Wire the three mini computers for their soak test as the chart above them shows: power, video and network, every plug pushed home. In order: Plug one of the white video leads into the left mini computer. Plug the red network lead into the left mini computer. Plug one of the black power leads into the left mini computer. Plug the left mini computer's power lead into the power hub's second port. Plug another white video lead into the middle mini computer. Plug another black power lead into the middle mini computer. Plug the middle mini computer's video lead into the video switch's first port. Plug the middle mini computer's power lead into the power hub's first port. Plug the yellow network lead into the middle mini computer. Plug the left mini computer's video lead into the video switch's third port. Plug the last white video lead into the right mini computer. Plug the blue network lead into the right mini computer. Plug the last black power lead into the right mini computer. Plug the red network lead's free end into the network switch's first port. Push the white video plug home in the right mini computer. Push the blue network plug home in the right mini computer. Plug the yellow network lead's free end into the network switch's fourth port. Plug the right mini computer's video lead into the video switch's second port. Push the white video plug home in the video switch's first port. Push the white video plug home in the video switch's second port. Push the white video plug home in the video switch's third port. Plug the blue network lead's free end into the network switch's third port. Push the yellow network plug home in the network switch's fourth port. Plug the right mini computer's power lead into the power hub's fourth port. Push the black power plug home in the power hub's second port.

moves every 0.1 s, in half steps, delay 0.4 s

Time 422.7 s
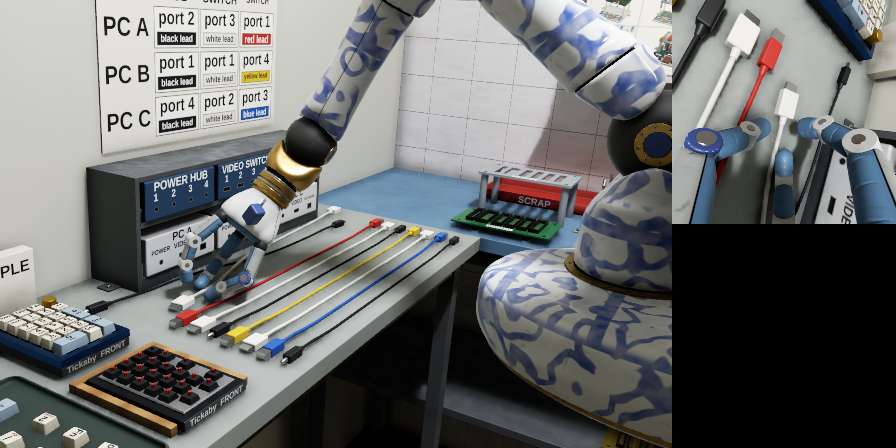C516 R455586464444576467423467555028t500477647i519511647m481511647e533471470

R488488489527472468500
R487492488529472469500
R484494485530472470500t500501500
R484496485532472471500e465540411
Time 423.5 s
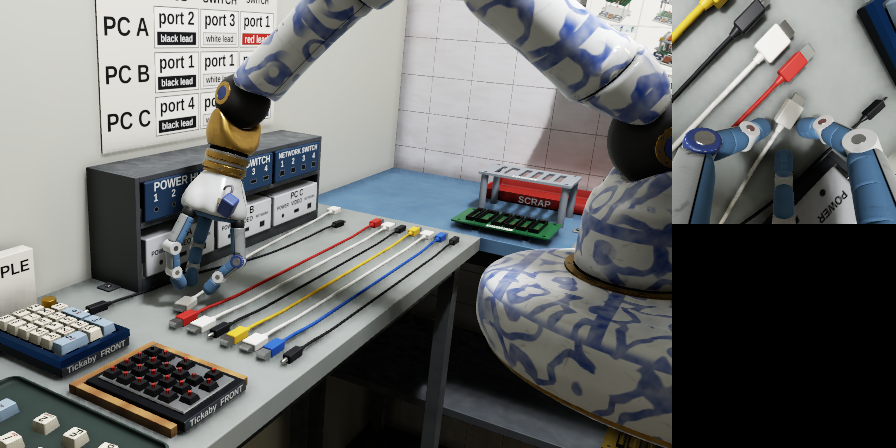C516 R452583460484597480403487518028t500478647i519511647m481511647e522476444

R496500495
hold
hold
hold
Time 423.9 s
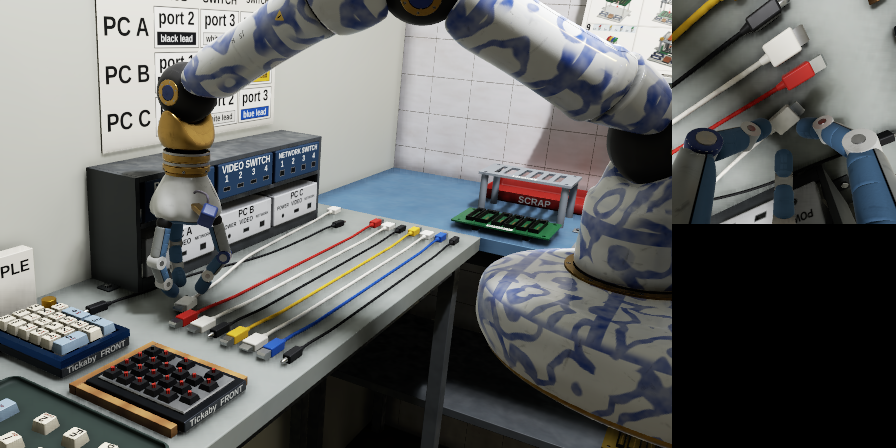C516 R449583456500600499400500500028t500478647i519511647m481511647e517486428

hold
R502500501489494504500e501494508
R503502502480488510500
R506502505476486512500
R505500504474486511500
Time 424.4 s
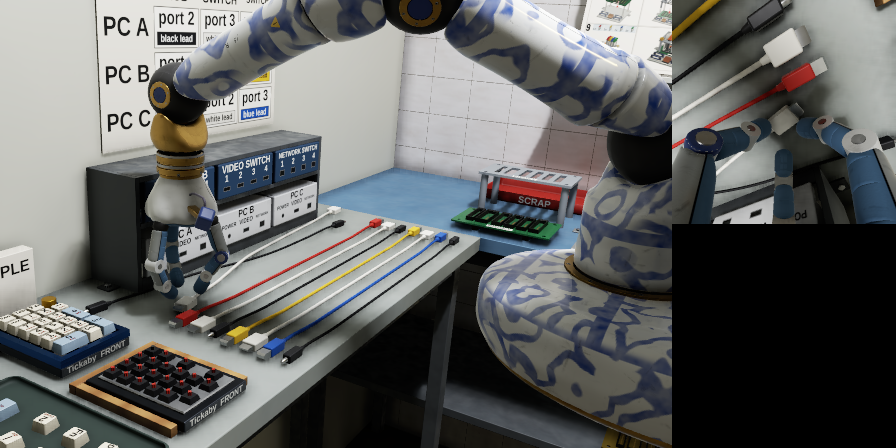C516 R449583456500600500400500500028t500478647i519511647m481511647e517487427

R506500502474486511500
R506502505474484511500
R506502505474484511500
R505504504476486509500
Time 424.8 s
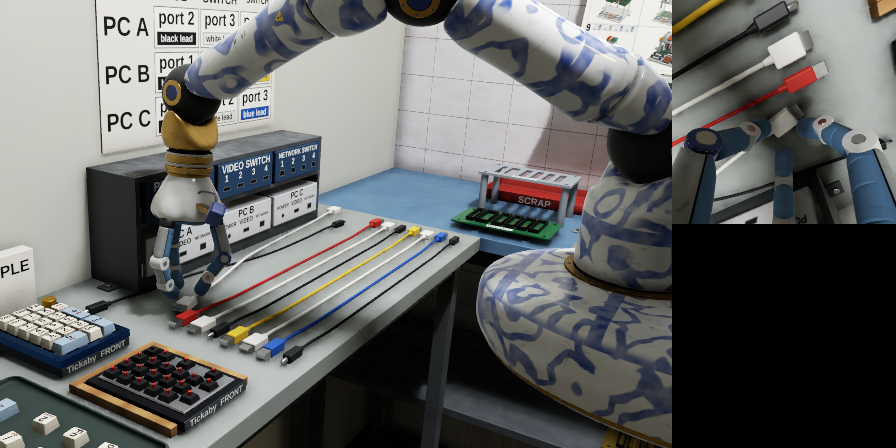C516 R450584457494599487401493492028t500478647i519511647m481511647e518483434

R503508502485492506500
R502514501
R501516498
R500512500
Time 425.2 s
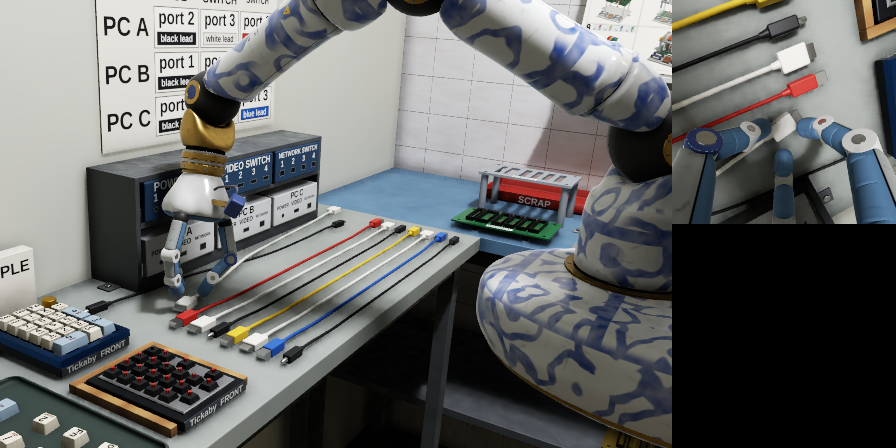C516 R451584457490594469403484483028t500478647i519511647m481511647e518482444

R500506500
hold
hold
R500490497520500493500t500499500
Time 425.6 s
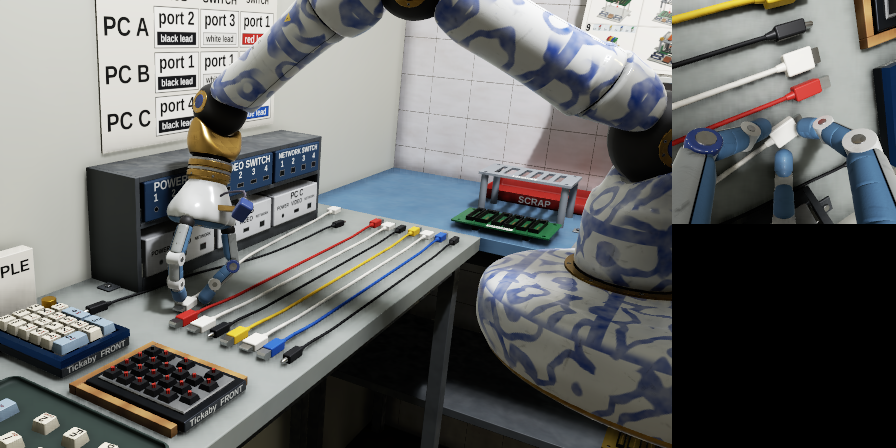C516 R451586457489593465404481482028t500478647i519511647m481511647e517484446

R498478493541500486500t500498501
R495476486549500485500t500499500
R494486491548500486500
R496494495533500490500
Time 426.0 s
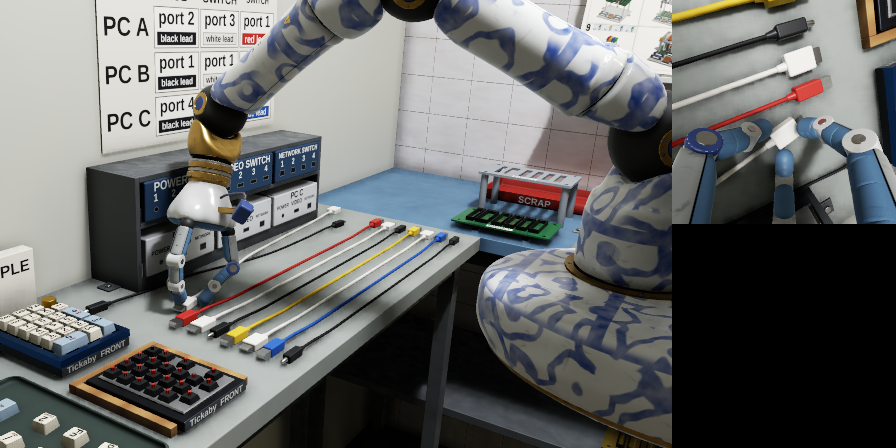C516 R451586457490595469403484481027t500479646i519511647m481511647e517484443

R498498496515500496500
hold
hold
R501504498
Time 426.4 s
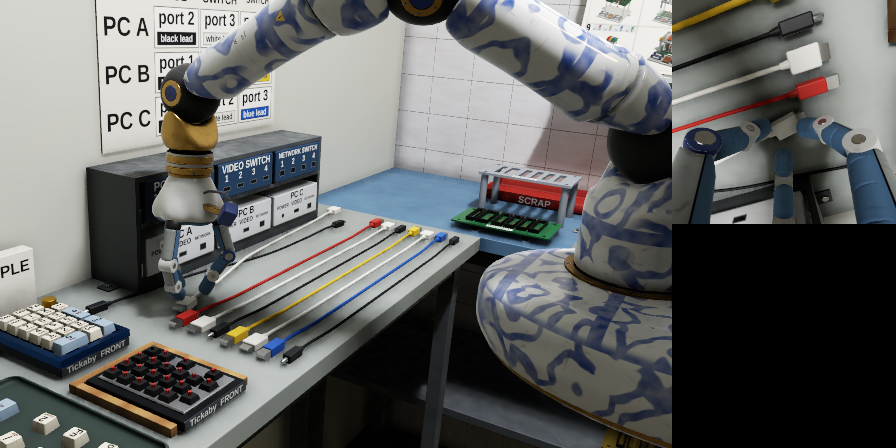C516 R451584456500600498402499478028t500478646i519511647m481511647e518485427

R501510496
R500514497
R500514500500498500500
R502512501
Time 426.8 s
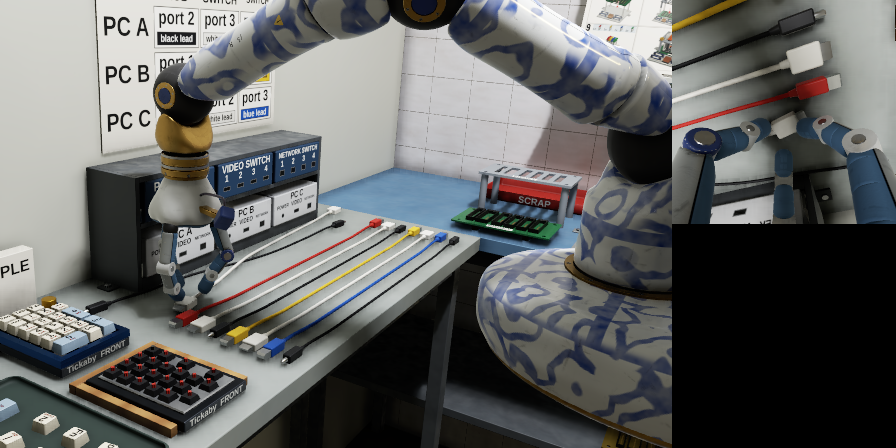C516 R451584456500600500402500478028t500478646i519511647m481511647e518486426

R500510500
R500510500
R502510501
Rt500502500i501501500m503499500
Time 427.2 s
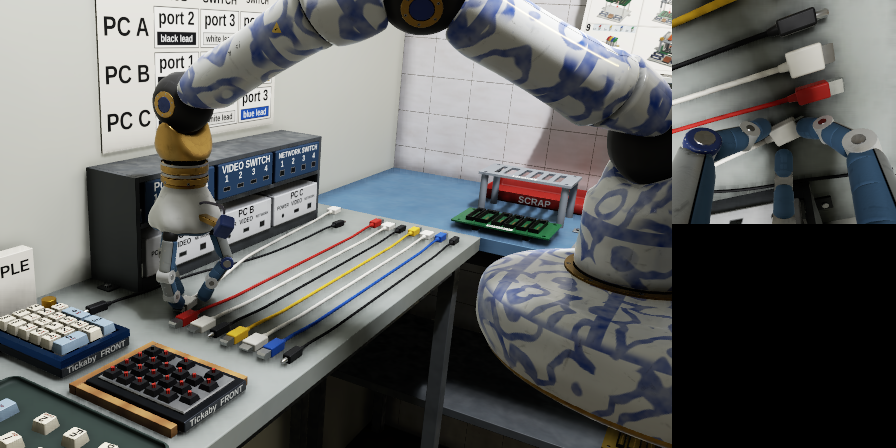C516 R451586455500600500403500477028t500478646i519511647m481511647e517487426

Rt500505500i501501501m505498500
R500508503
Rt500505500i502501501m502499500
Rt500502499i499500500m503498498
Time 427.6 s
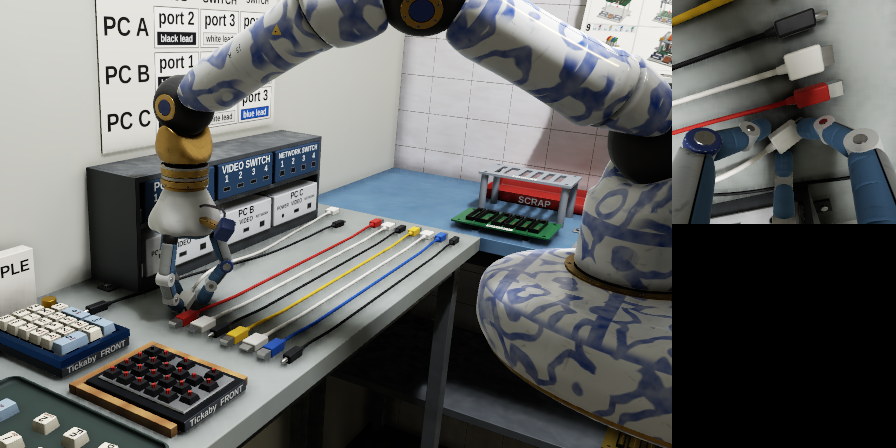C516 R451587455499600499403499477028t500478646i519511646m481511647e517487426

Ri498499500m504497498
hold
hold
R499502504486512505500
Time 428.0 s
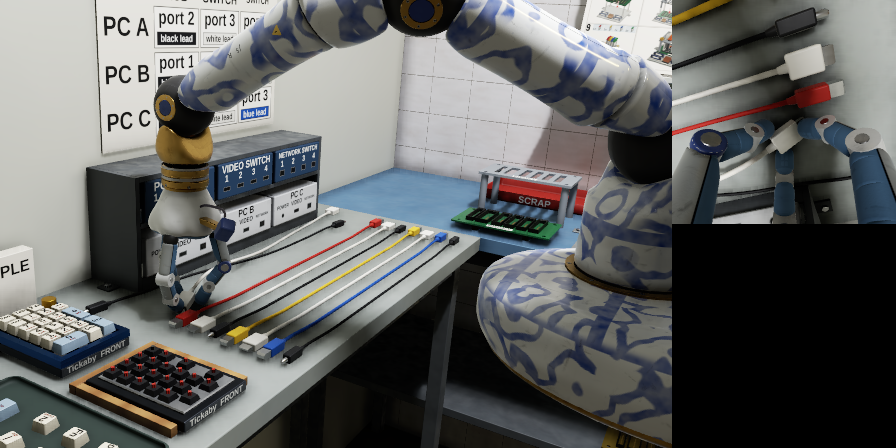C516 R451587455499600499403499477025t500481647i520511645m484510647e517487426

R501498506470524510500
R500498507461526515500i499500500m503498498
R501496506461524518500m502498499
R502496507460520520500
R505498506460518520500
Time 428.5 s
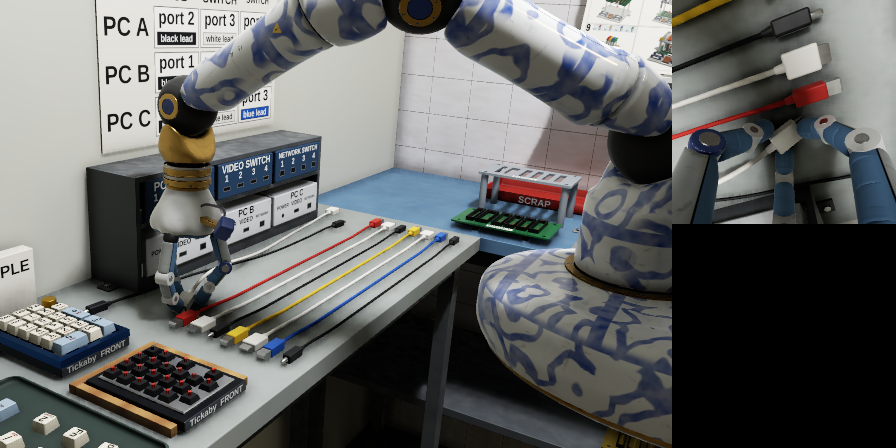C516 R450587455496599490401494486024t500481647i520511646m484510647e517485431

R505500506460514523500
R504498505462512524500
R504500508464510525500
R504500508464508525500
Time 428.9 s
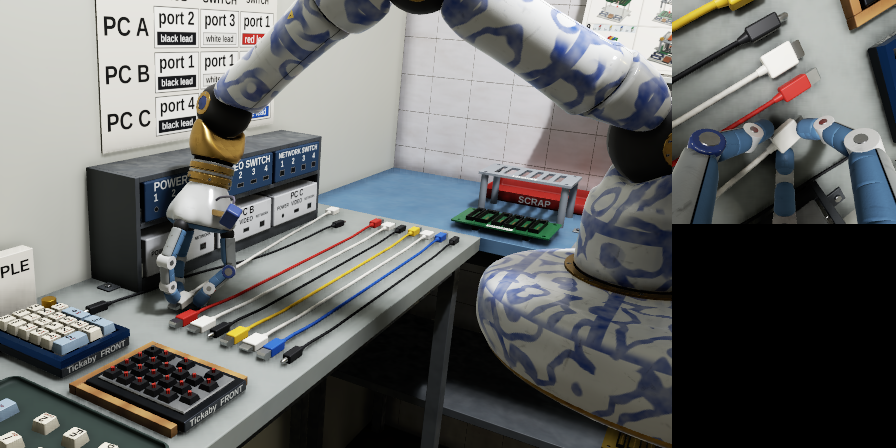C516 R450587456480591465402480504024t500481647i519511645m484510647e519481444

R505502506464506525500
R504502505464504525500
R504502505462502527500
R504502505466502525500
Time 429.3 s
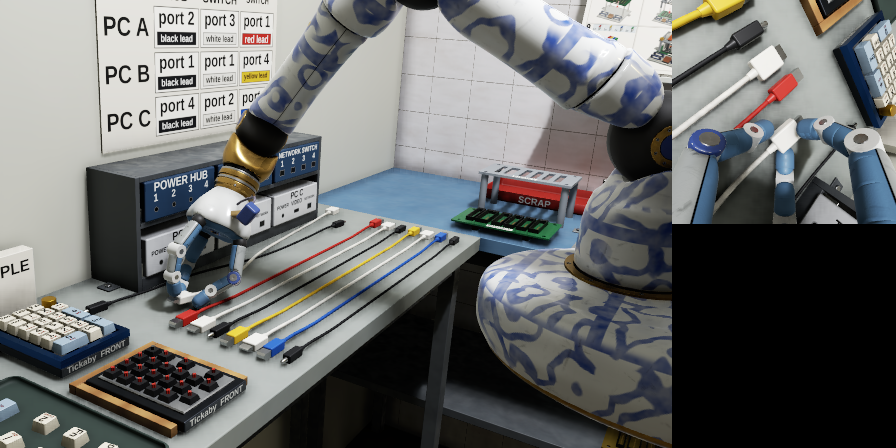C516 R451586456464577448407468517024t500481646i519511645m484510647e520480455

R504500505478502516500
R502500501490500507500
hold
hold
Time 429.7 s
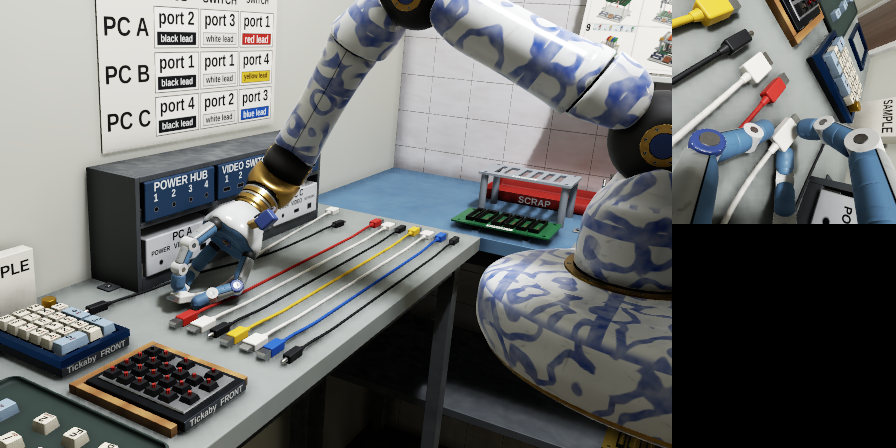C516 R451586457451554432414458528024t500481646i519511645m484510647e521486469

R502498501t500503499i498499500m503495498
R502496501t500506497i494497498m507493496
R500494500t500509496i491495496m510491494
R500494500
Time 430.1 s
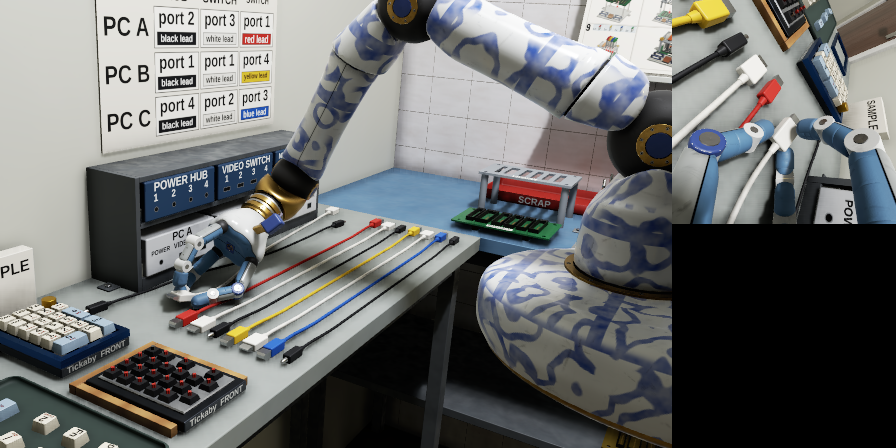C516 R451586457448547428416456532024t500481646i519511645m484510647e521490474

R500494500t500509497m510491495
R500492500m508490495
R500490500t500509496
R500490500
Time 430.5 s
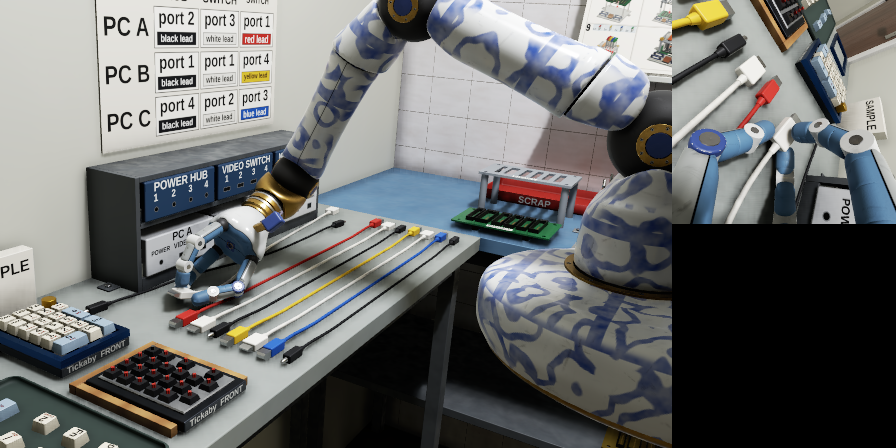C516 R451585457448547428416456532017t500482646i513507643m486510646e521490474

R500492500
Rt500509496i498499500m509488494
Rt500511495i496497498m511486492
Rt500513493i493496496m513485490
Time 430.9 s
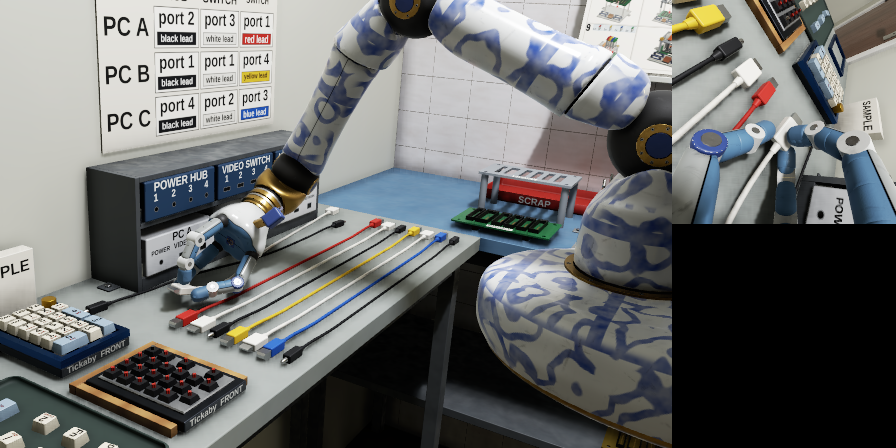C516 R451584457448547428416456532015t500483646i510506642m487510646e522489474

R501498498500504500500m513484490
R510490497501518498500i496498497
R518480493504534495500i497499499
R525476494505544494500
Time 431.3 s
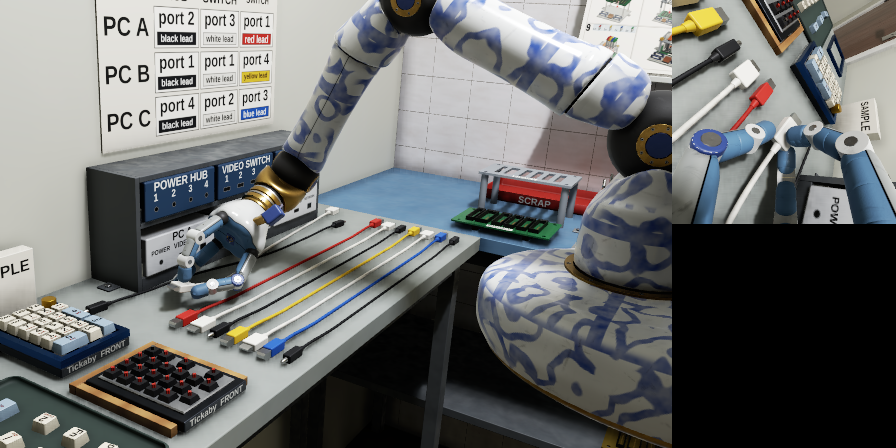C516 R451583457448547428416456532013t500483646i508505641m487510646e522488474

R527478498505548494500t500514493m515483489
R524482505503550492500t500513494i498499499m513483490
R522484511503550490500t500514493i497498498m514482488
R518488513502550491500t500516492i495497497m517481487
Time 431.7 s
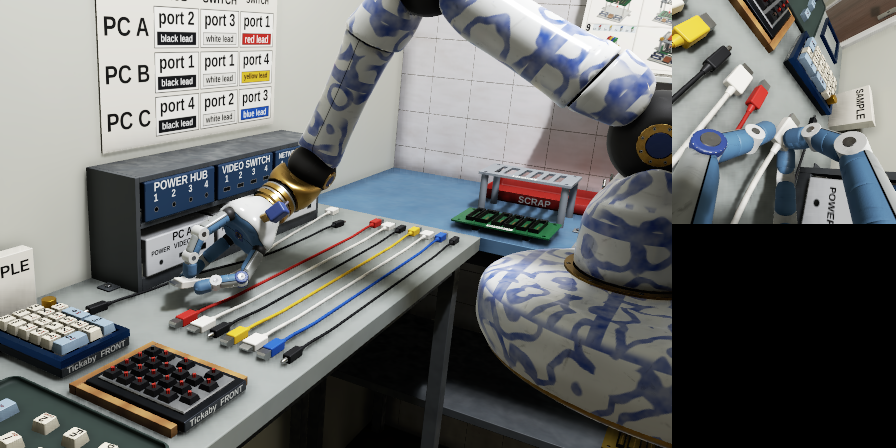C516 R453580457438549438421457544012t500483645i507504640m486510646e525482472

R515492516502548491500t500518491i493496496m519479485
R512496521502550491500t500519490i492496495m520479483
R508498526502550491500e507480448
R504500528500550493500m520479483e501486446
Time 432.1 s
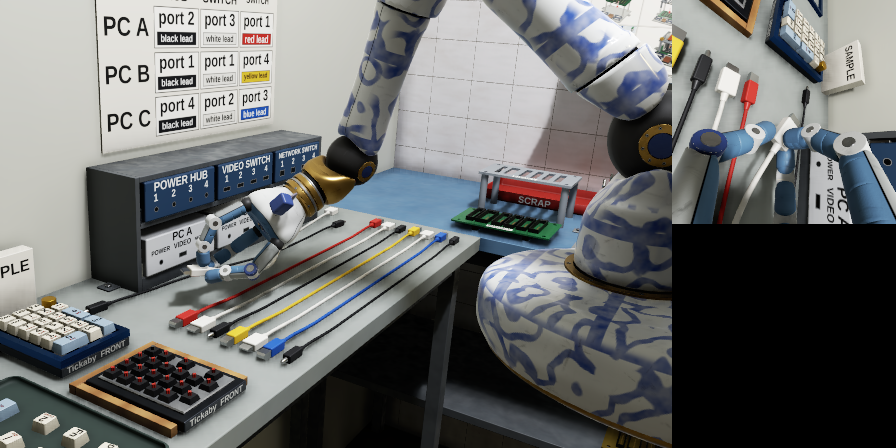C516 R458577459423555468442460572012t500483646i507504640m486510646e533467464

R500502527499552492500e497490445
R496504529499552492500i494497497m520478483e494496445
R491506528498552493500e489504442
R485508526498552493500e485510436
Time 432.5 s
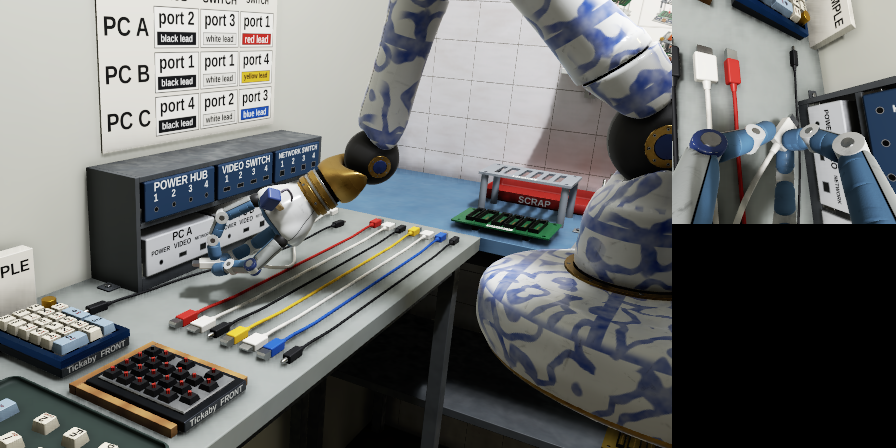C516 R460577465420560496468463587011t500483646i505504639m486509646e535463455

R480510527498550493500e482516431
R475512524498542496500
R474510518498532496500t500520489i495498497m520477482
R480506510500520497500
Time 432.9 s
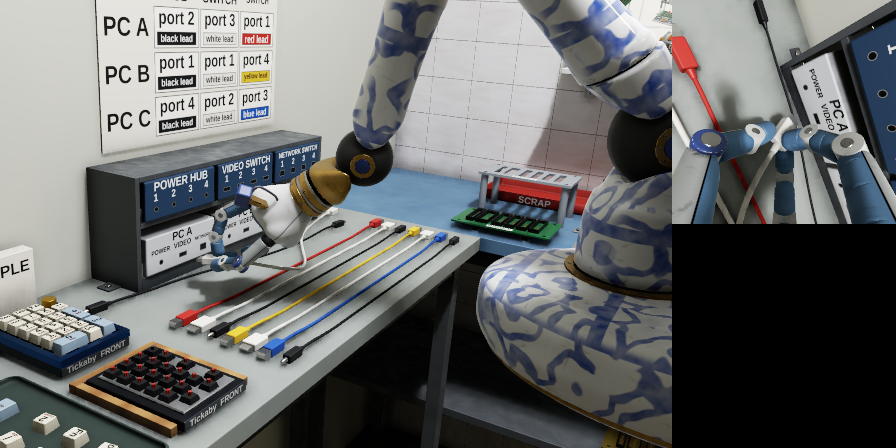C516 R459578472427565522500467594011t500483646i505503639m486509646e533463444

hold
Rt500517492i499500500m516479486
R499498502t500513493i503502502m512481489
Rt500514493m513481489
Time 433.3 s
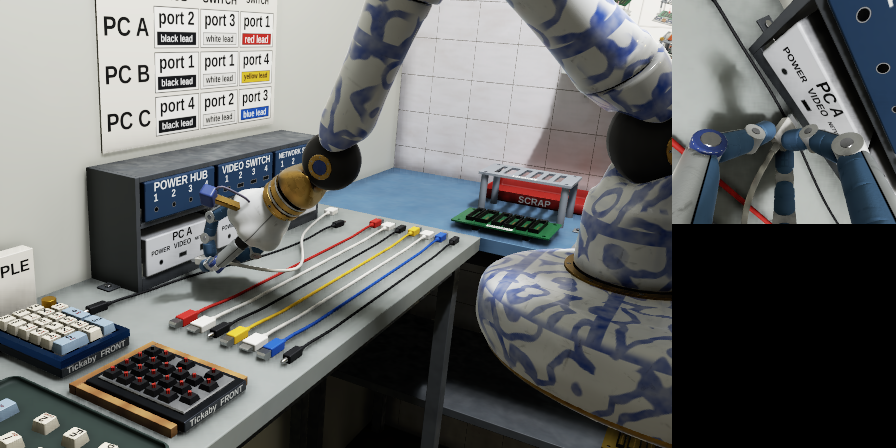C516 R456581476436568536519469593011t500483646i505503639m486509646e530466436

R497500500502500504500t500515492i503502502
R497500500508498509500
R494502501512496511500t500511496i502500501m509489494
R494502501512496511500
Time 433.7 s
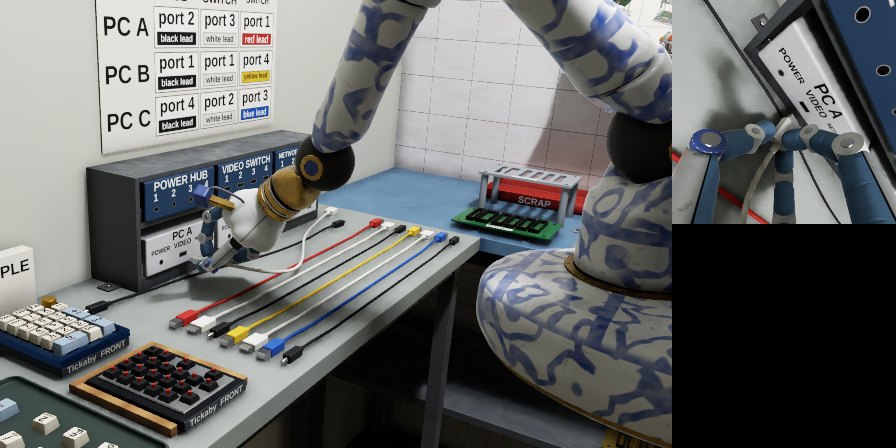C516 R455581476437568538521468592013t500482646i507504641m486508646e529467433

R495500504510496510500i501500500
R495500504510498507500t500511495
R495500504508498506500
R493500502
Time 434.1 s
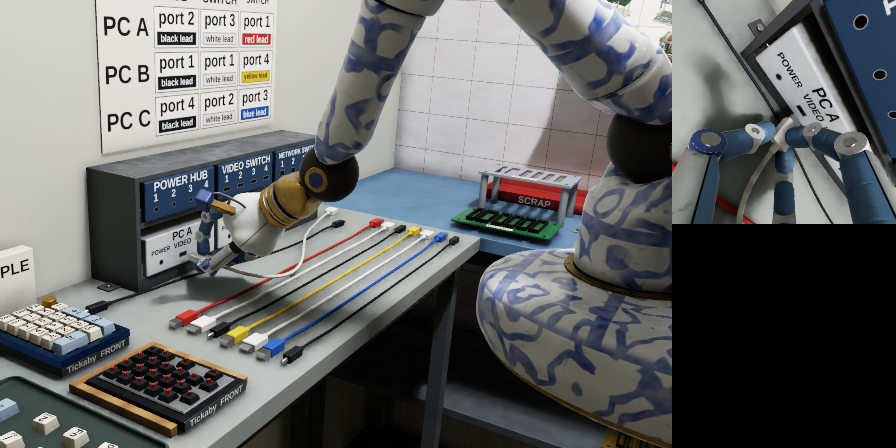C516 R454581476431560540522464591014t500482646i509505642m486509646e527470432

R495500504
R496500502502500501500
hold
hold
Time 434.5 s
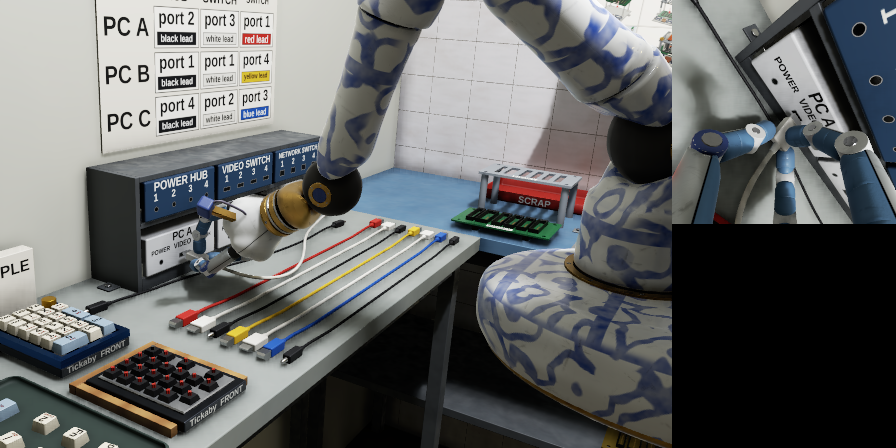C516 R452581477428555542522460589014t500483646i509505642m486510646e525472431

hold
R502498501495500494500
R502498501490502487500
R502496501491502486500t500511494i499500499m510486492
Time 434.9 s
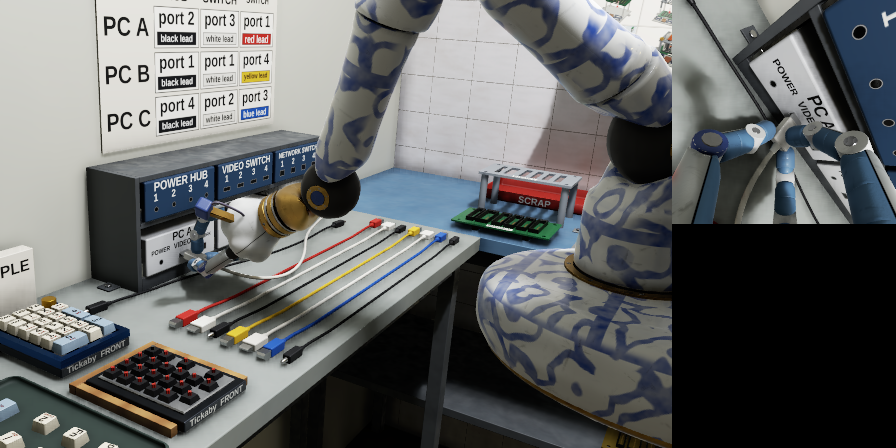C516 R452581477428555543522459589014t500483646i509505642m486510646e525473431

R500496500491502488500t500510495i500501500m508487494
R500498500493500492500
R500500503496500495500i501500501
hold
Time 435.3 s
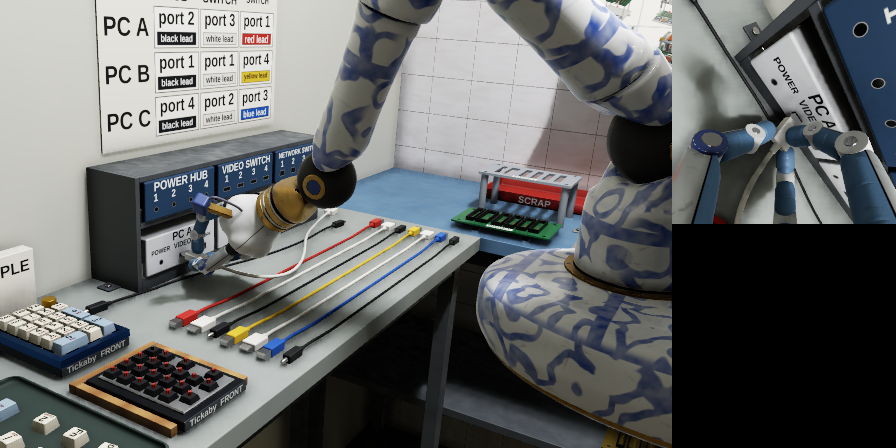C516 R452581477432561541520462590014t500483646i509505641m486510646e527470432

hold
hold
R496498502498502499500
R492500504
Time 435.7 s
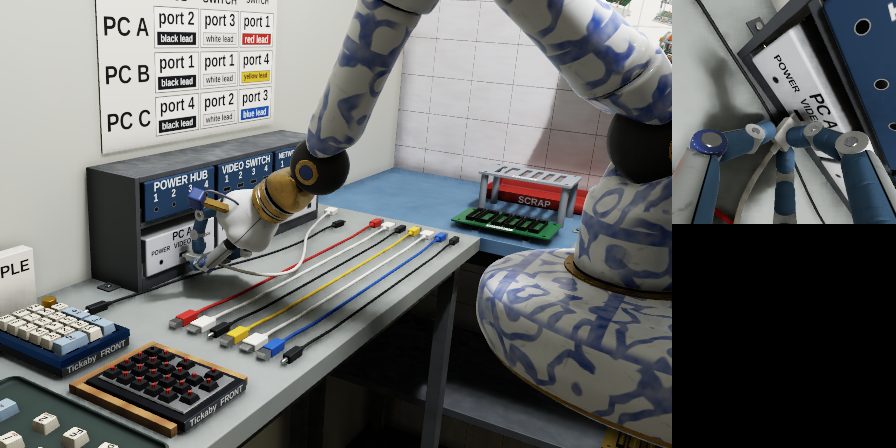C516 R452581477435565539519464591014t500483646i509506642m486510647e528469433

R492500504500502497500
R494500505
R491498506
R491498508t500512494i497499498m511486492
R492498507t500514493i495497497m514485490
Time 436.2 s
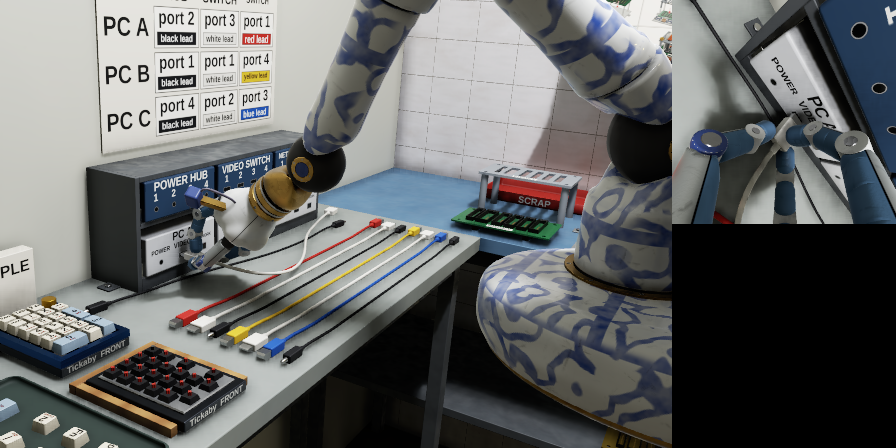C516 R451581478436566539519465592015t500483646i510505642m486510647e527470433

Rt500516492i493496495m516484488
Rt500517491i493496495m519483486
Rt500519489i493496495m521481484
Rt500520489i493496495m521481483
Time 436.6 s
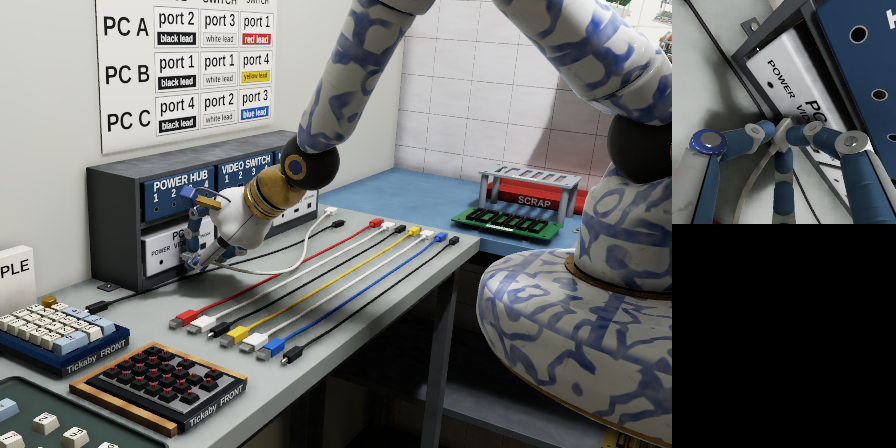C516 R450581478437567539519464592015t500482646i509505642m485508647e527470433

R495502504i493496496
R494502505
R494500505
R492498507
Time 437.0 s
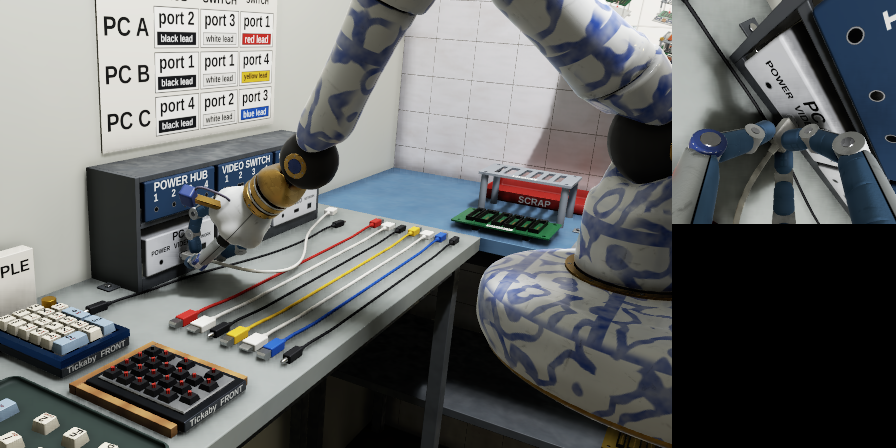C516 R450581479437567539519465592011t500483646i505503639m485508646e527470433

hold
hold
R492502507
Ri494497497
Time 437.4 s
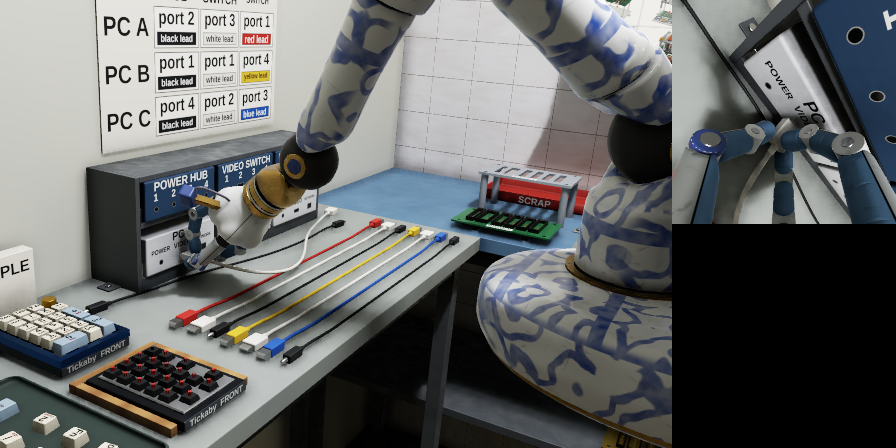C516 R450581479437567539519465592011t500483646i505503638m485508646e527470433

hold
hold
R492502507
R493502510
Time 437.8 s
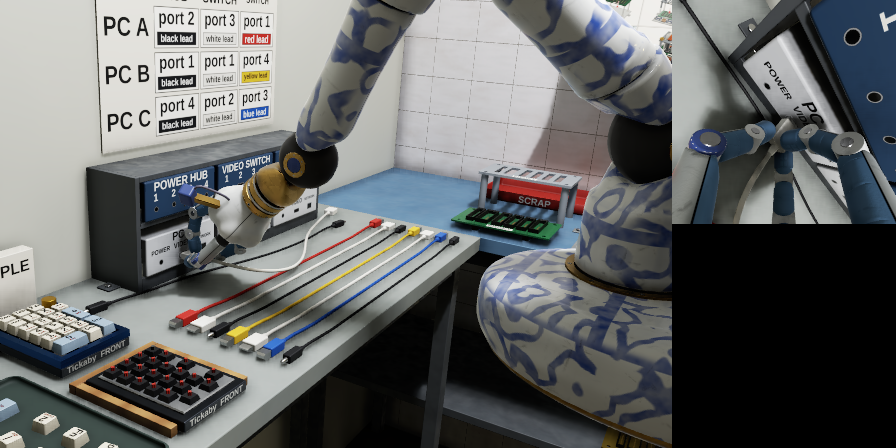C516 R450581479437567539519465592011t500482646i505502638m485508646e527470433

hold
hold
Ri495497498
R492502511
hold
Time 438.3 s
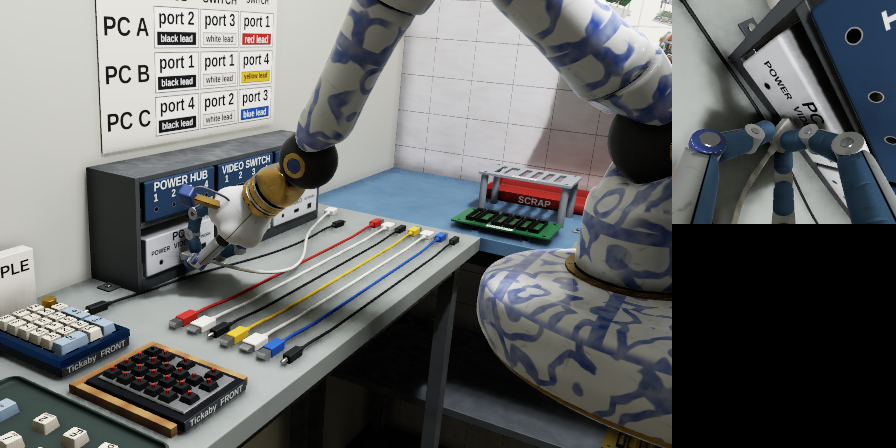C516 R450581479437567539519465592011t500482646i505502638m485508646e527470434

hold
hold
R495502506t500511495i498499499m512490493
R499502504t500501500i499500500m501500500
Rt500499500i501500500m499500500
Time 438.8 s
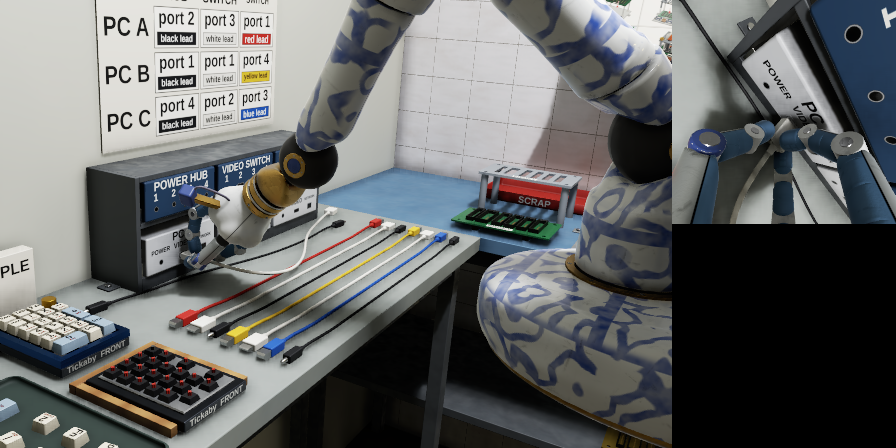C516 R450581479437567539519465592011t500482646i505502638m485507646e527470434

Rt500499500i501501500m499501500
Rt500498499i503502500m498500499
Rm498500499
Rt500499499
R503500500502500504500t500499500
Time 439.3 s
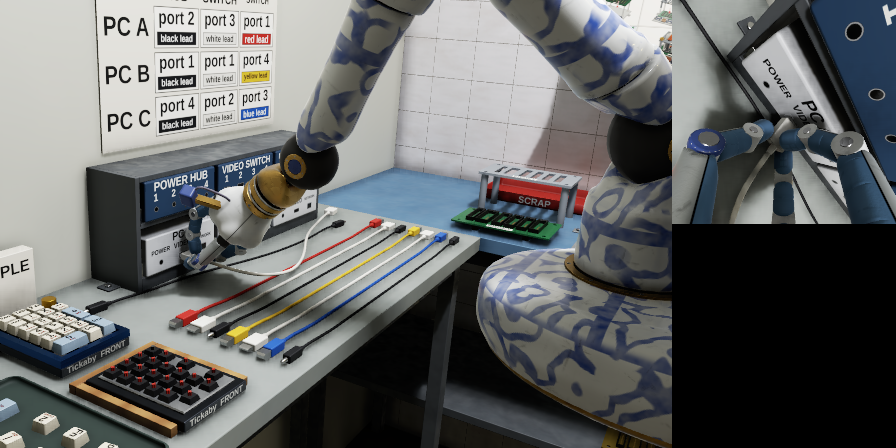C516 R450581480437567539519465592013t500480646i505502638m483509647e527470434

R512502491509498512500
R520506483516494522500i502501501m499501500
R522510481520492527500i506504505m498502501
R518512486520494527500i508505506
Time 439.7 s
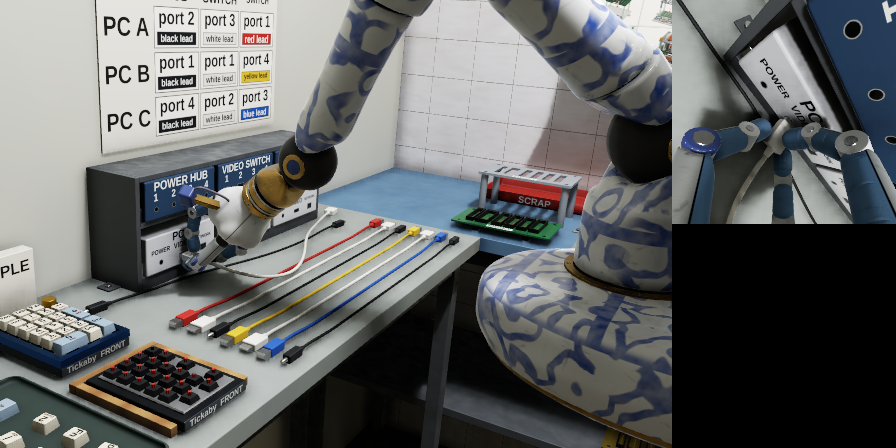C516 R450581480437567539519464591018t500478646i507503638m482509646e527470434

R512508491514496518500t500499501i509506506m499502501
Ri507505504
Ri505503503
hold
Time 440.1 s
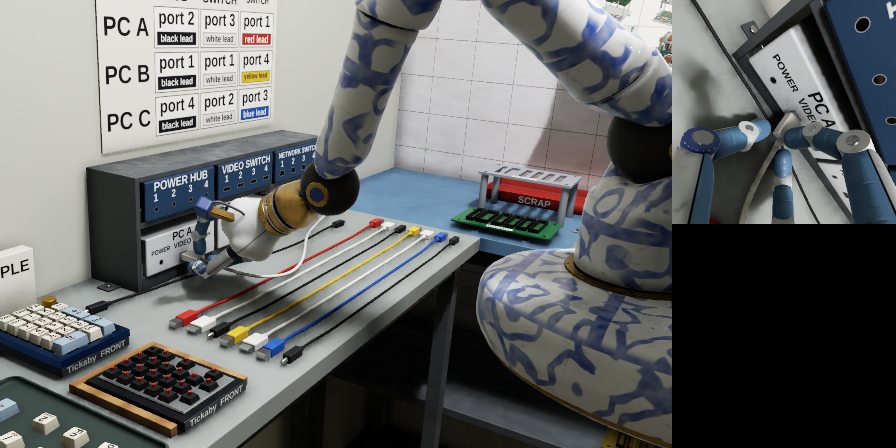C516 R453582478427554543521459589020t500478646i509504639m481510646e524473432

Ri502501501
R499504504
R500506507t500503500i498499500m503499500e495510496
R499506504t500505500i496498500m505497500
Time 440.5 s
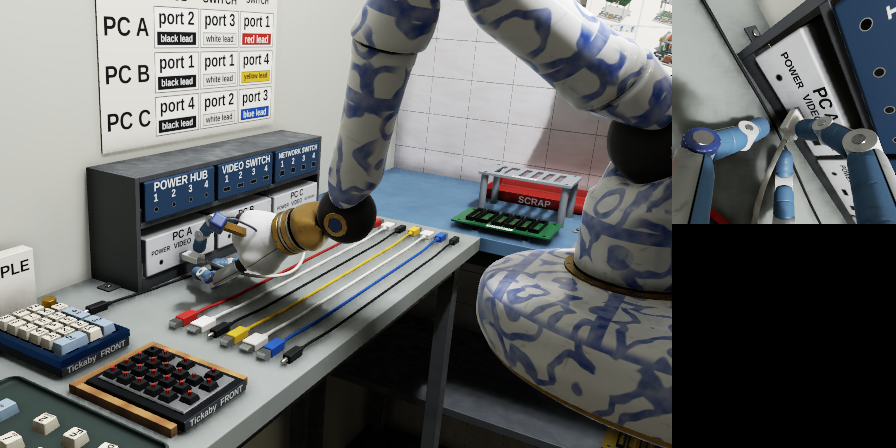C516 R454583477423546544523455586030t500477647i519511646m480511647e522477429

Rt500505500
Rt500505500i495498500m505497500
Rt500505500i495497500m505497500
Rt500505500m505497500
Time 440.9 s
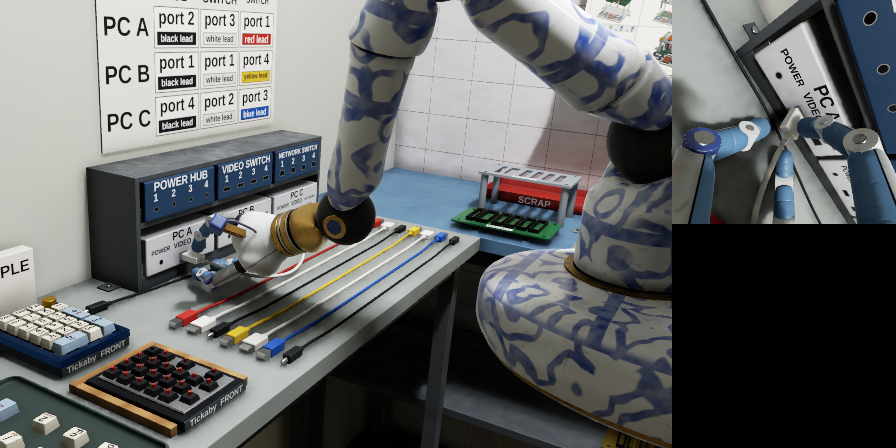C516 R454584477423545544523455586028t500478647i519511647m481511647e521478429

Rt500505500i499499500m505497500
Rt500505500m505497500
Rt500505500m505497500
Rt500505500m506497500
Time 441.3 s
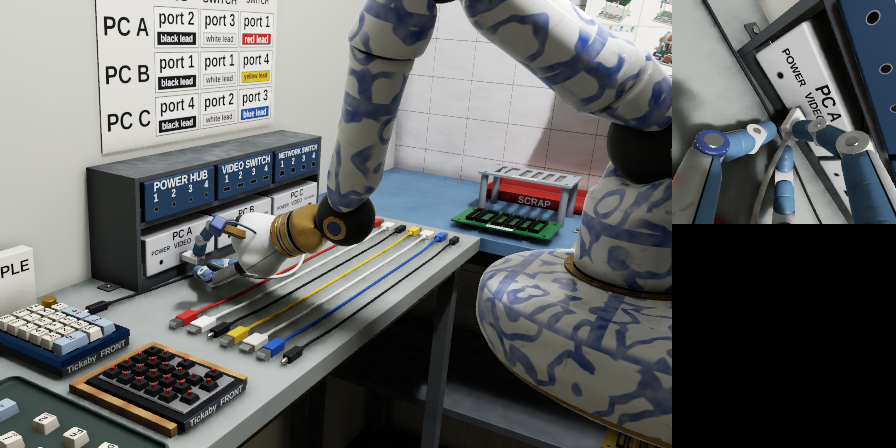C516 R454584477423545544523455586015t500485647i514508647m487507647e521479429

Rt500502499i497498499m504498498
Rt500506497i491495497m509495495
R499498502t500507496i490494496m510494494
R496496499
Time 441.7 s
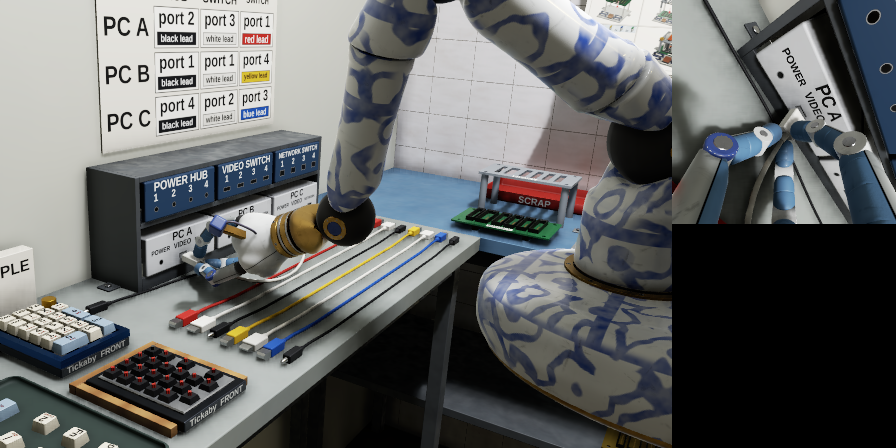C516 R454584477423546544523455586009t500489647i514508647m491505648e521479429

R491494498i493496497m509495495
R490494500t500506497i494497497m508495495
R488496503i494496497m509494495
Rt500507497m510494494
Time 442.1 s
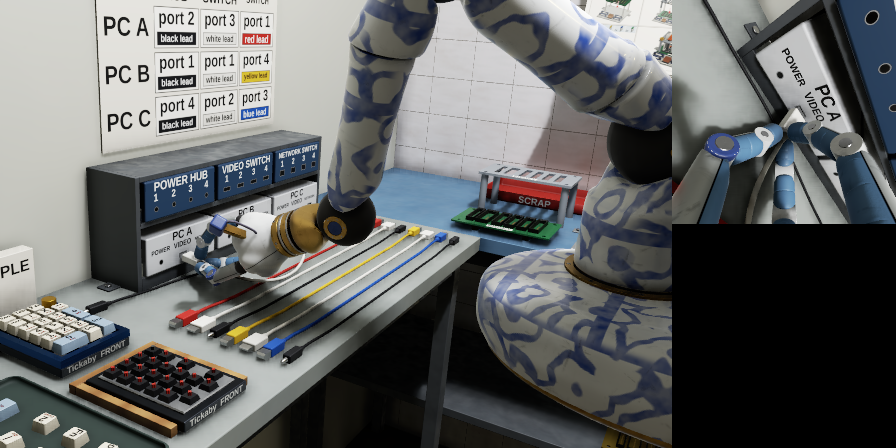C516 R454583477423546544523455586006t500490647i511506646m491505648e521479429

hold
Ri494496497
hold
R490498503
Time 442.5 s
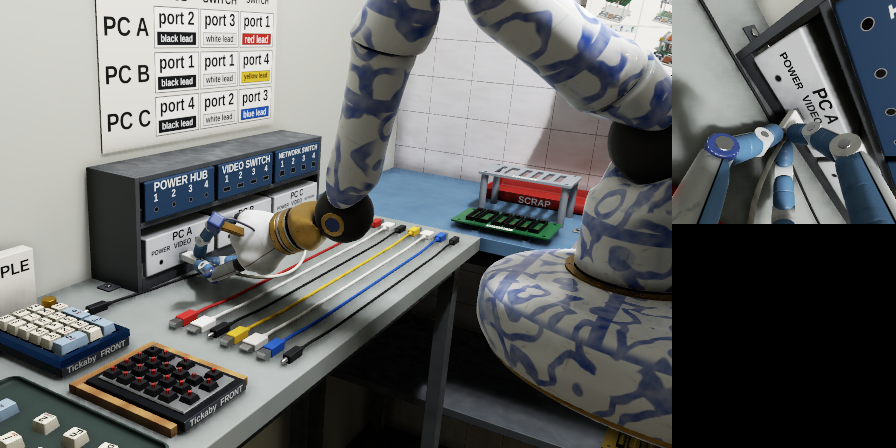C516 R453583477423546545523455586005t500490647i509506646m490505648e522478429

R489496502
hold
R486494502
R485494504
R486494505
R485494506
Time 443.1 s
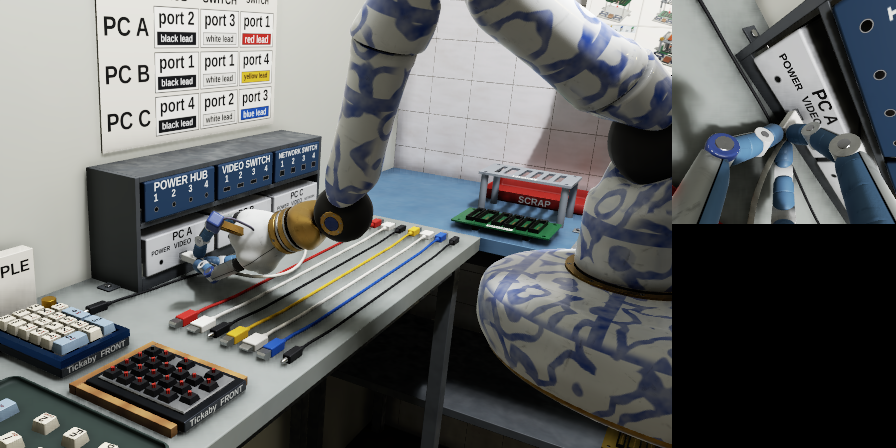C516 R453583477423546545523455586005t500490647i509506646m490505648e522478429

R484494505
R484494505
R484494505
hold
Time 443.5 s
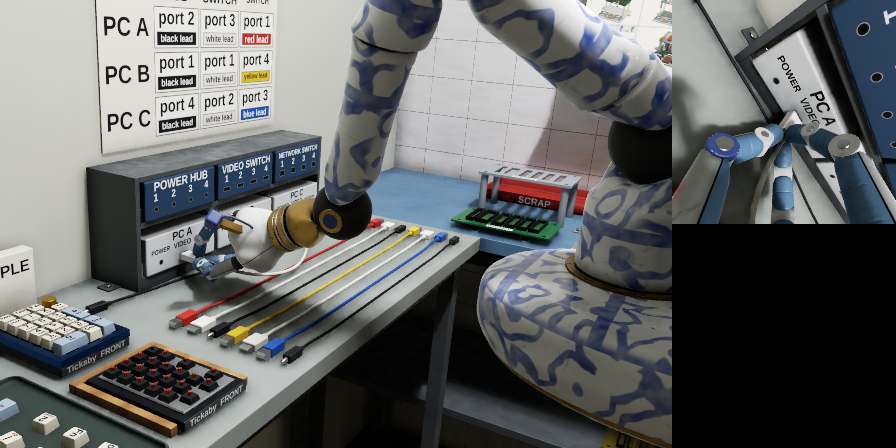C516 R453582477424546545523455586005t500490647i509506646m489505648e522477429

hold
R490500503
hold
R490502503
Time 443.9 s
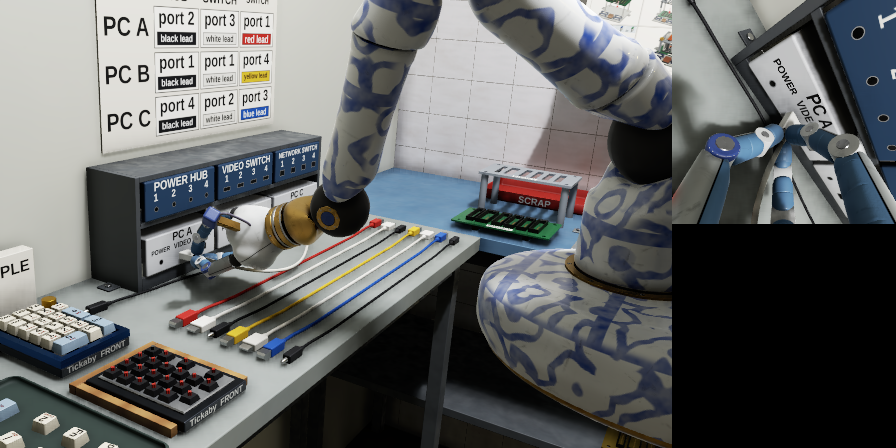C516 R452581477424546545523455586005t500491647i508505646m489505648e523477429

hold
hold
hold
R494500501t500505497i497497497m511495495
R498500499t500498499i502500499m504499497
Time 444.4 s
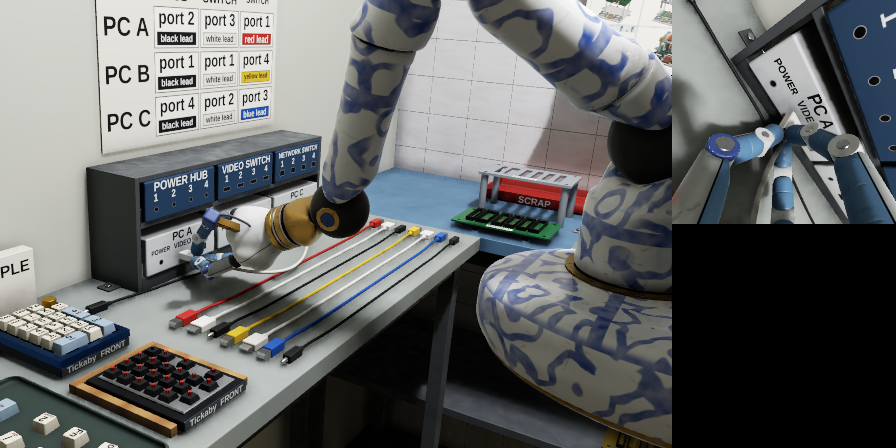C516 R452582477423546545523455586005t500491647i508505646m489505648e522477429

R500500497t500491500i508504501m496504499
R502498497t500489500i509505501m493505499
R506498495i509505501m492506499
R509500494i505502501m495503500
R513498492i502501500
